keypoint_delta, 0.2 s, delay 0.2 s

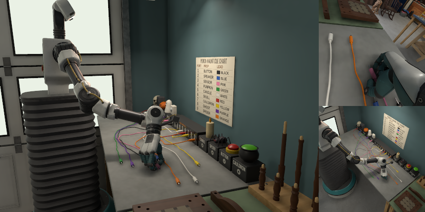R -11 424 887, 22 97 -10, -42 0 -91, 19, tips 17 23 106, 17 71 107, 7 43 75, -10 40 66, -22 39 59. Base. Camera 419, 0 19 98, 100 2 0

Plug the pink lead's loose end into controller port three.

R500503500495500493502500509t501504501i501491500m500500499r500500500l500500499 B500500500
